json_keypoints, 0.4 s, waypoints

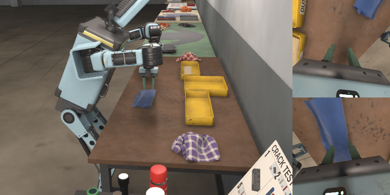R 328 -22 83, 0 0 -100, 100 0 0, 43. L 338 264 164, 1 0 -100, -96 -28 -1, 40. Base. Camera 538 -1750 701, -12 92 -37, 99 12 -1
{"right": {"points": [328.9, -22.9, 202.5, 296.9, -22.3, 82.7, 359.7, -22.5, 82.4]}, "left": {"points": [336.9, 264.0, 284.2, 309.4, 256.0, 163.9, 366.6, 272.4, 164.5]}, "base": [0.0, 0.0, 0.000]}

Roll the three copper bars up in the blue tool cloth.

{"right": {"points": [328.9, -22.9, 202.7, 297.0, -22.4, 82.8, 359.7, -22.6, 82.5]}, "left": {"points": [337.0, 263.8, 284.3, 309.5, 255.7, 164.0, 366.7, 272.2, 164.6]}, "base": [0.0, -13.9, 0.000]}
